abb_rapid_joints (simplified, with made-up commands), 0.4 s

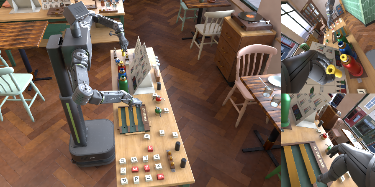R joints 68 88 -100 117 68 -25 8, 411 -340 150, 0 0 -100, 87 49 1, 62, tips 13 2 105, 20 77 105, 5 77 105, -8 34 55, -18 33 50. L joints 72 88 -79 129 103 -52 -31, 376 254 277, 0 1 -100, -42 91 1, 22, tips 13 -21 104, 20 -57 105, 5 -55 105, -8 -35 47, -18 -35 42. Torso joints 810. Base. Camera 308 -1495 1312, 9 74 -66, 99 -13 -1
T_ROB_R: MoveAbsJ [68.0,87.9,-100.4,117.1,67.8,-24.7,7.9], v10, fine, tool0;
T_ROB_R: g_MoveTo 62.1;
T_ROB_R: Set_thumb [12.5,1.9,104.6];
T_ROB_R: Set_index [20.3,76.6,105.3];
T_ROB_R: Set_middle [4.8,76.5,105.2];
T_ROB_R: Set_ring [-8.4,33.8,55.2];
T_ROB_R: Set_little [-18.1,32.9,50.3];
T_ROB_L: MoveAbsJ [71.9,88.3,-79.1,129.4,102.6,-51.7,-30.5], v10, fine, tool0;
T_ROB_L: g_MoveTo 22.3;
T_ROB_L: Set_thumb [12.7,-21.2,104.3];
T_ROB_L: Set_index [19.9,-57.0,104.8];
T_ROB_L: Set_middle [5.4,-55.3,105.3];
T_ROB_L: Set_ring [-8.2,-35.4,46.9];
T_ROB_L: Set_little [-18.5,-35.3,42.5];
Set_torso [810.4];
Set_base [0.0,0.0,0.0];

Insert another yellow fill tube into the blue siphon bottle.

T_ROB_R: MoveAbsJ [68.1,88.1,-100.3,117.2,68.1,-24.8,7.7], v10, fine, tool0;
T_ROB_R: g_MoveTo 62.7;
T_ROB_R: Set_thumb [12.6,2.0,104.7];
T_ROB_R: Set_index [20.3,76.8,105.3];
T_ROB_R: Set_middle [4.7,76.7,105.3];
T_ROB_R: Set_ring [-8.4,33.8,54.5];
T_ROB_R: Set_little [-17.8,33.0,50.4];
T_ROB_L: MoveAbsJ [77.5,65.0,-79.0,127.8,109.0,-63.3,-41.1], v300, fine, tool0;
T_ROB_L: g_MoveTo 7.9;
T_ROB_L: Set_thumb [13.7,-35.7,100.3];
T_ROB_L: Set_index [18.9,-50.1,102.9];
T_ROB_L: Set_middle [5.2,-47.9,102.5];
T_ROB_L: Set_ring [-8.2,-35.6,46.8];
T_ROB_L: Set_little [-18.2,-35.3,42.3];
Set_torso [809.4];
